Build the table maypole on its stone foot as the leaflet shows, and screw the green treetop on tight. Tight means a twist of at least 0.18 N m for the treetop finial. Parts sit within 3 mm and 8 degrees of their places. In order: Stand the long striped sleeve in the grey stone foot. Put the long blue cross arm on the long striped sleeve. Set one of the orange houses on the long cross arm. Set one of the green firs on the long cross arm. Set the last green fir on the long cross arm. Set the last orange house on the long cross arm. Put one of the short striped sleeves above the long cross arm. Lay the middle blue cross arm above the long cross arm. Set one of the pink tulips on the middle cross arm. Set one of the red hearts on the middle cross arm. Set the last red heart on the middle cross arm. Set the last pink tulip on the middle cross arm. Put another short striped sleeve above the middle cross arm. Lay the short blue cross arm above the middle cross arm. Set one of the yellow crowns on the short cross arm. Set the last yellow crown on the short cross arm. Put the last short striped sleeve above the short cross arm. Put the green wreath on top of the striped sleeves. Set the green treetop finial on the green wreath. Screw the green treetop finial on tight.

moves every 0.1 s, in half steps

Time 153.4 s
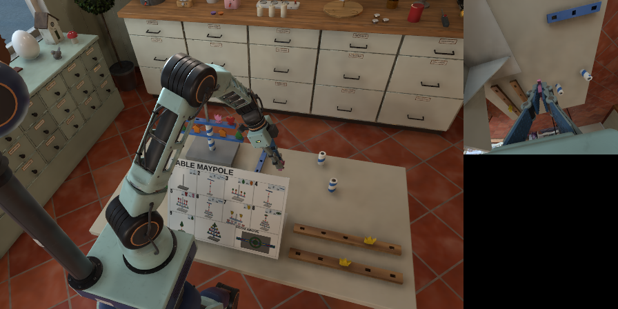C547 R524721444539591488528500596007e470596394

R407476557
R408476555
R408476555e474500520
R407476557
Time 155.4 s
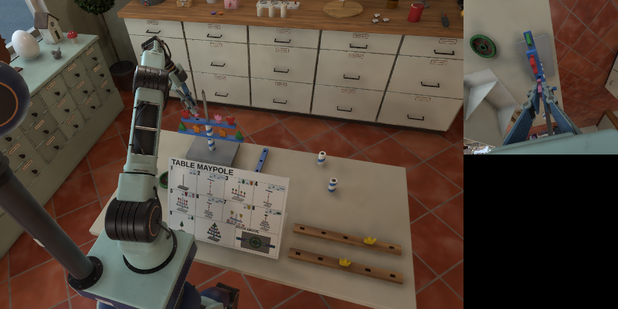C547 R446708509539591487529501596007e436625434

hold
hold
hold
R500504500
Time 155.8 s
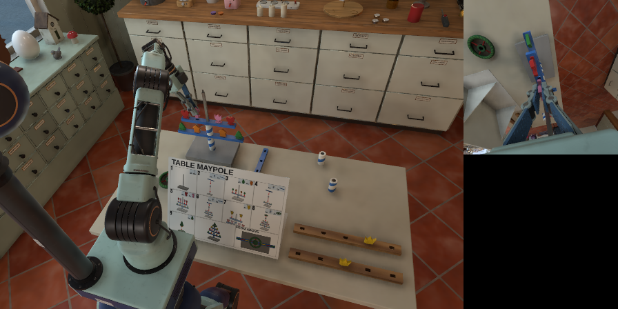C547 R446709509539591488529500596007e436625434

R500508500500498500500
R500514500
R500518500
R500520500
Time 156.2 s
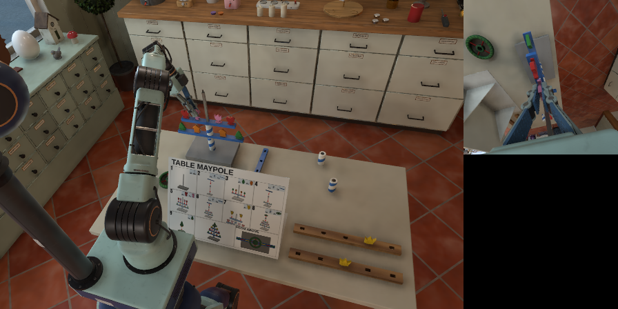C547 R446712509539591488528501596007e436625434

R500518500
hold
hold
hold
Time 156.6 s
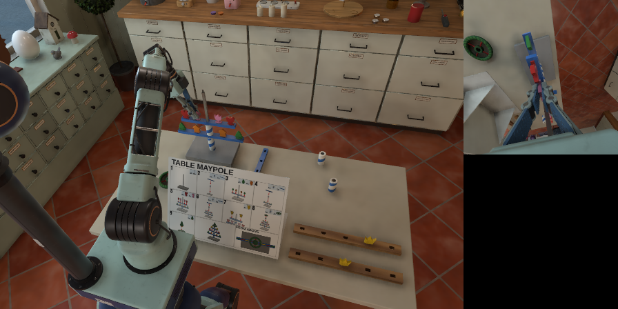C547 R446714509539591488528500596007e436626435

hold
R501500498500498500519
hold
hold
hold
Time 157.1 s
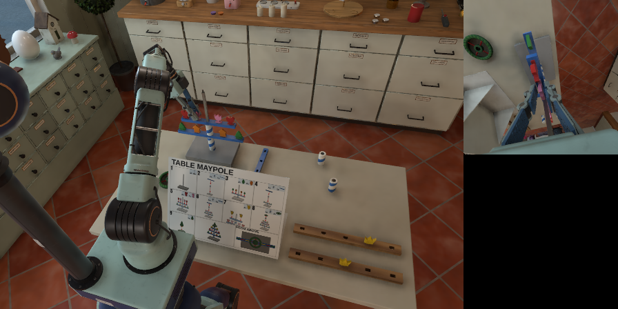C547 R446714509539591488527500596025e437625434

hold
hold
R497498501
R489480503
R481458505
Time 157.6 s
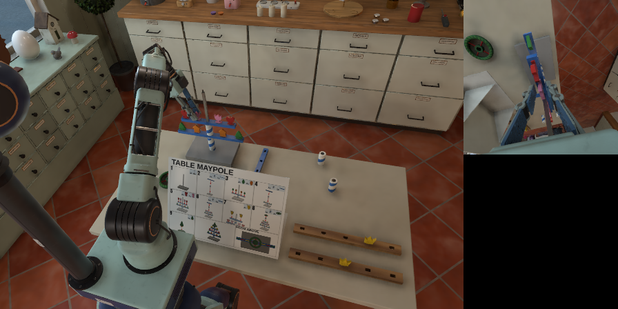C547 R445713509539591488527500596026e436625434

R480450507e491498499
R483456506
R491476504
hold
